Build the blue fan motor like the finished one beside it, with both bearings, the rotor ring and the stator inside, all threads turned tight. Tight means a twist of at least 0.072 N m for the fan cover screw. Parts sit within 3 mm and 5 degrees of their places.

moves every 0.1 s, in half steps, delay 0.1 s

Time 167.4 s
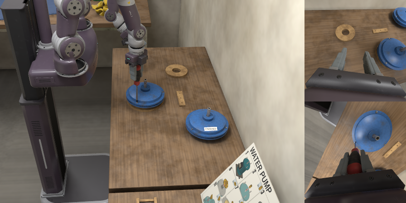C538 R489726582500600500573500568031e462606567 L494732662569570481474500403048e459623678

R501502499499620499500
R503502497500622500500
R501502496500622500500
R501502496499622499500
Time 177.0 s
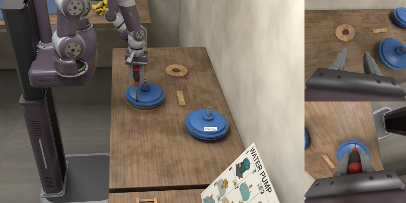C538 R489726580500600500402500522031e463606566 L494732662569570481474500403048e459623678

R494502500500618500500
R496502502500618500500
R497502503500622500500
R497502503500620500500
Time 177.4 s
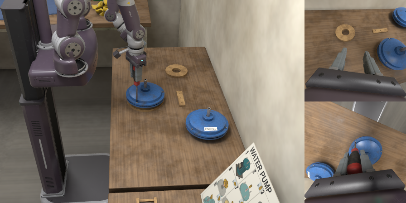C538 R489726581500600500453500588031e462606567 L494732662569570481474500403048e459623678

R499502501500620500500
R499502501500622500500
R500502500500622500500
R500502500501620499500
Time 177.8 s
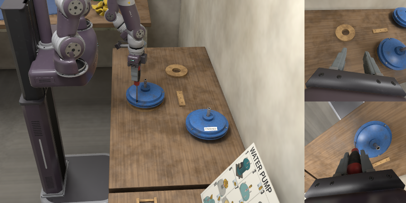C538 R489726582500600499527501596031e462606567 L494732662569570481474500403048e459623678

R500502500501620499500
R503502500500620500500
R503502500500622500500
R503502497500622500500
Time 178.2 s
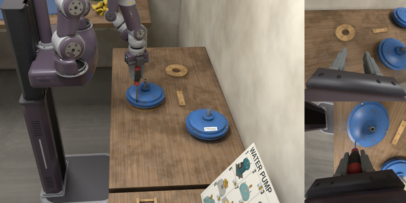C538 R489726582500600500595500531031e463606568 L494732662569570481474500403048e459623678

R503502497499620499500
R501502496499620499500
R501502496499612499500
R501502496499574499500
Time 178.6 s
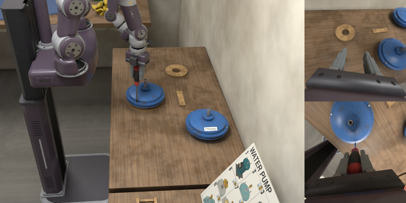C538 R490726582500600500585500447031e463606568 L494732662569570481474500403048e459623678

hold
hold
hold
R497496497501494499500
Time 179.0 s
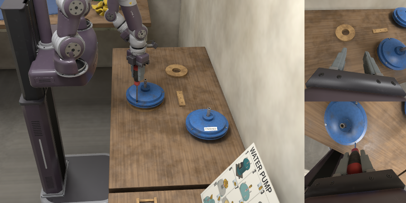C538 R490726582500600500572500431031e464606567 L494732662569570481474500403048e459623678

R497494497501484499500
R499494499500460500500
R497496500500430500500
R494498500500404500500
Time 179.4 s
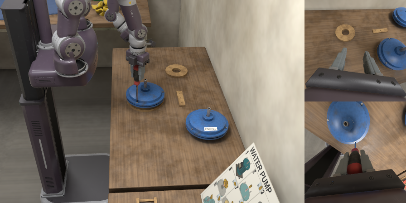C538 R490725582500600500581500442031e463606567 L494732662569570481474500403048e459623678

R494498500500388500500
R494498500501380501500
R493498499501378501500
R493500496501382501500
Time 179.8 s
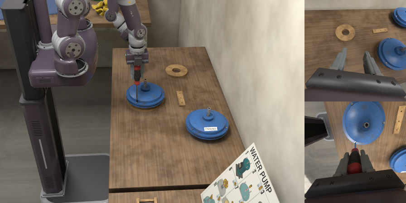C538 R490725583500600500596500527031e463606567 L494732662569570481474500403048e459623678

R493500496500380500500
R496498496500380500500
R496498496501378501500
R497498494501378501500
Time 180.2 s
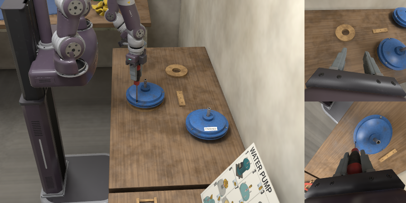C538 R489725582500600500541500591031e462605567 L494732662569570481474500403048e459623678

R497498494500380500500
R498498493500378500500
R498498493501378501500
R500498494501380501500
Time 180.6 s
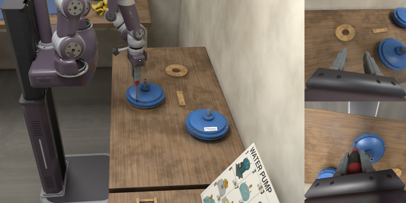C538 R489725581500600500454500589031e462605567 L494732662569570481474500403048e459623678

R501500496501380499500
R501500496501380499500
R501498496500378500500
R503498497500378500500
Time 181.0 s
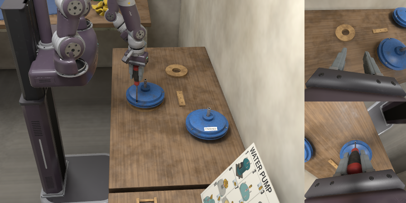C538 R489726581500600500405500532031e463605566 L494732662569570481474500403048e459623678

R501498499500380500500
R501498499500380500500
R501498499500388500500
R500502500500430500500
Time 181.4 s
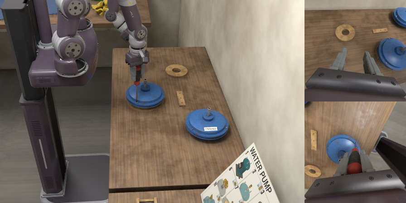C538 R490725581500600500422499437031e463606566 L494732662569570481474500403048e459623678

R499506499501482499500
R496504496500544500500
R494502495500592500500
R493502496500616500500
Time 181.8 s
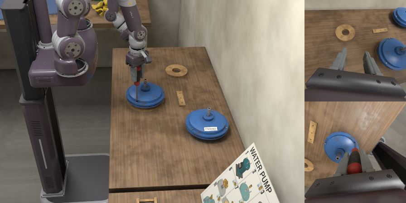C538 R490726581500600500421500439031e463606566 L494732662569570481474500403048e459623678

R494502497499622501500
R494502500499622501500
R494502500499622501500
R494502500500620500500
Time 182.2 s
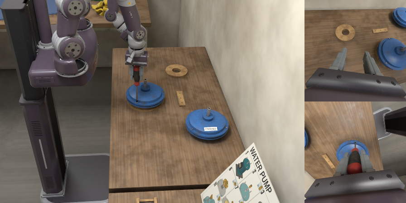C538 R489726581500600500402500522031e463606567 L494732662569570481474500403048e459623678

R494502500500618500500
R496502502500620500500
R496502502501622501500
R497502503501622501500
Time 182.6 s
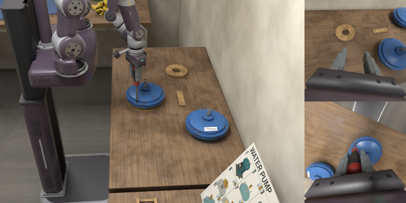C538 R489726581500600500453501588031e463606567 L494732662569570481474500403048e459623678

R497502503500622500500
R500502503500622500500
R500502503500622500500
R501502501501620499500
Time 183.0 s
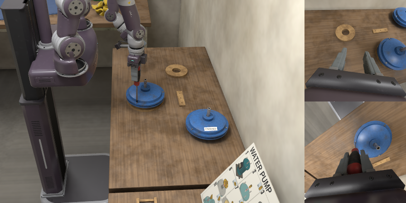C538 R489726582500600499538500592031e463606568 L494732662569570481474500403048e459623678

R500502500501620499500
R503502500501620499500
R503502500500620500500
R504502498500622500500
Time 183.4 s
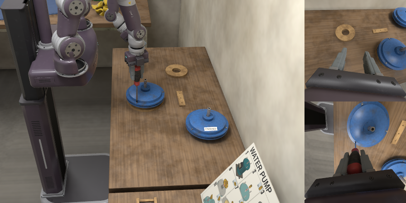C538 R489726582500600500595500530031e463606568 L494732662569570481474500403048e459623678

R503502497499620499500
R501502496499622499500
R501502496499614499500
R500502494499572499500
